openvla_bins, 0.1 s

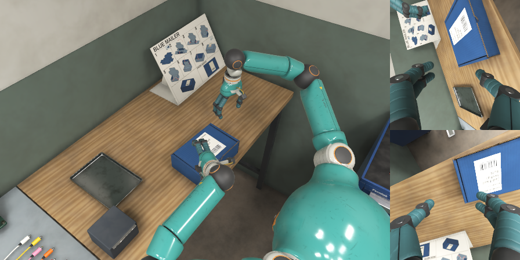R 134 -82 1286, -1 69 73, -83 40 -39, 80, tips 0 -49 146, 12 48 147, -12 48 147. L 15 93 1106, -24 -16 96, 12 97 19, 79, tips 0 49 145, 12 -48 147, -12 -48 147. Base. Camera 1053, 0 -70 -72

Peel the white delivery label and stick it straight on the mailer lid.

128 128 128 128 128 128 162 128 128 128 128 128 128 128 128 128 128 128 128 128 128 128 161 128 128 128 128 128 128 128 128 128 128 128 128
